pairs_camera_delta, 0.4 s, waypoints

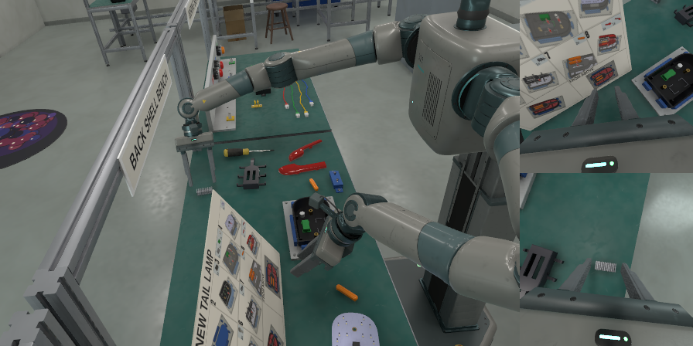R -204 28 1335, 15 96 22, -98 17 -6, 72. L 98 221 916, -42 56 71, 39 -60 70, 40. Base. Camera 1705, -10 -79 -60

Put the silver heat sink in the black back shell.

R: position x=+2 y=+27 z=+16 rotation rx=+0.0 ry=+0.2 rz=+0.1 | L: position x=+0 y=+0 z=+0 rotation rx=+0.1 ry=+0.0 rz=+0.0 | base forward=+0 left=+0 turn_left=+0.0
